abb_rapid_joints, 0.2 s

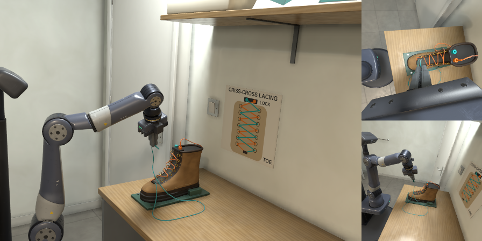R joints 17 12 53 25 104 -108, 465 -31 260, 27 34 -90, 94 10 32, 4. Torso joints 275. Base. Camera -205 -1167 642, 56 80 -21, 83 -56 6
MoveAbsJ [17.2,11.6,52.9,24.5,104.2,-107.6], vmax, fine, tool0;
g_MoveTo 3.6;
Set_torso [275.3];
Set_base [0.0,0.0,0.0];

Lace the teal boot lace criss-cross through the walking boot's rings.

MoveAbsJ [17.3,11.8,51.9,24.6,104.9,-107.3], vmax, fine, tool0;
g_MoveTo 0.3;
Set_torso [249.3];
